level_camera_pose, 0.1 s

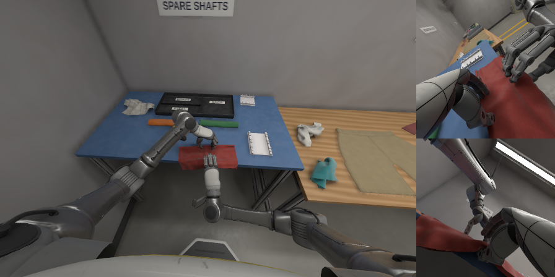R -2 605 386, -5 34 94, -2 -94 34, 33, tips 15 26 134, 25 74 135, 6 76 135, -11 74 131. L -7 613 483, 3 100 0, -100 3 -6, 43, tips 14 -21 134, 25 -81 135, 7 -81 135, -11 -81 131. Base. Head 5 48. Camera 630, 0 75 67, 100 0 0
R500651346495534594498406534033t500500500i500500500m500500500r500500500 L498653371503600500400503494043t500500500i500500500m500500500r500500500 B500500500 E500500

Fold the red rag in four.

R500651346495534594498406534025t501504500i500495500m500496500r500495500 L498654371503600500400503495045t500502500
